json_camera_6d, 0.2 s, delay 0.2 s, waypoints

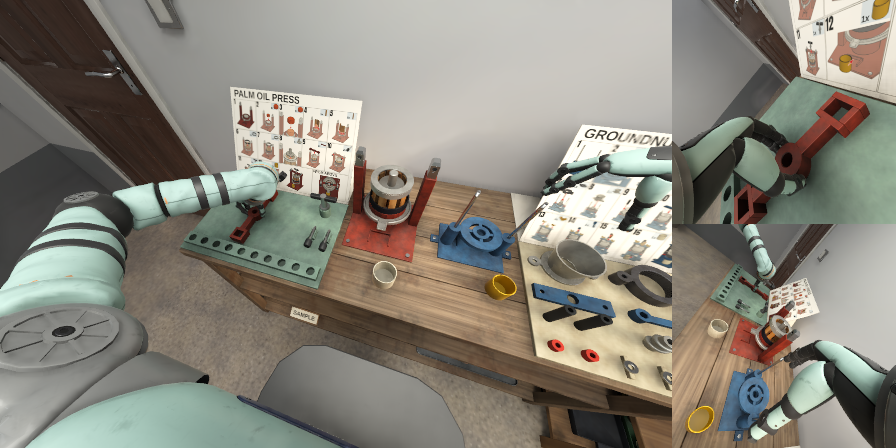R 375 -27 336, 5 58 81, -67 -58 46, 81, tips 13 -10 103, 18 89 104, 3 90 105. L -254 -37 706, 5 57 82, 93 27 -25, 37, tips 12 -15 104, 18 -64 105, 3 -64 105. Base. Head 18 46. Camera 569, -5 -58 -81
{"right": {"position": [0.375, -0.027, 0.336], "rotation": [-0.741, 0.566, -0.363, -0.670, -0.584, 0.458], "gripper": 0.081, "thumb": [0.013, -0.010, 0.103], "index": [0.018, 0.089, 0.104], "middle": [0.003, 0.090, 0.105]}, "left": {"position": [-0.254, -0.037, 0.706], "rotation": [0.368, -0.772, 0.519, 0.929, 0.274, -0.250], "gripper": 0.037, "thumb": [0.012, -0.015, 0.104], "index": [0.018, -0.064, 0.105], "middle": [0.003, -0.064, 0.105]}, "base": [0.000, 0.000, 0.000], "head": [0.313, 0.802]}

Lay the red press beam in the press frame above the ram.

{"right": {"position": [0.375, -0.027, 0.336], "rotation": [-0.744, 0.563, -0.361, -0.667, -0.587, 0.459], "gripper": 0.081, "thumb": [0.013, -0.010, 0.103], "index": [0.018, 0.089, 0.104], "middle": [0.003, 0.090, 0.105]}, "left": {"position": [-0.256, -0.055, 0.681], "rotation": [0.364, -0.768, 0.527, 0.930, 0.274, -0.244], "gripper": 0.022, "thumb": [0.016, -0.047, 0.094], "index": [0.017, -0.042, 0.099], "middle": [0.004, -0.052, 0.102]}, "base": [0.000, -0.001, 0.000], "head": [0.311, 0.802]}
